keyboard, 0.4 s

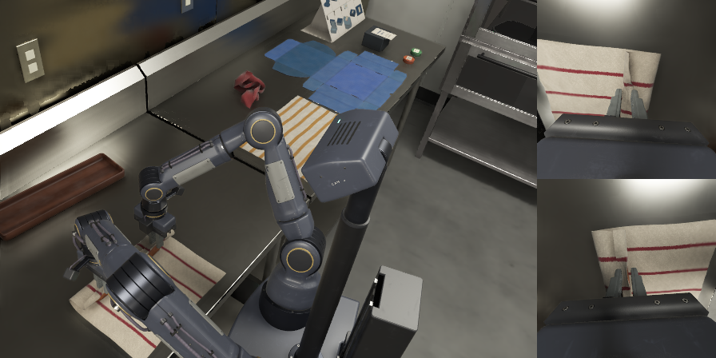R -185 1097 910, 1 100 0, 83 -1 -56, 16. L -290 1097 751, 0 100 0, -83 0 56, 16. Base. Camera 1160, 8 67 74, 99 -12 0

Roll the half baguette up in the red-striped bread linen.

R> d6 r2 s4 k2 z40 L> d7 r3 s4 i1 l2 z40
